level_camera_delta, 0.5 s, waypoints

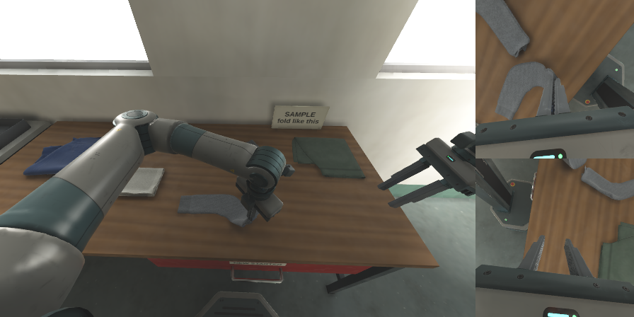R 426 429 270, -42 91 1, 4 0 100, 46. L 44 536 261, -5 100 7, 61 9 -78, 3. Base. Head 2 46. Camera 1449, 0 72 69, 100 0 0

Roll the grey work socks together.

R500501500 L450420550498500500497 B500500500 E501500
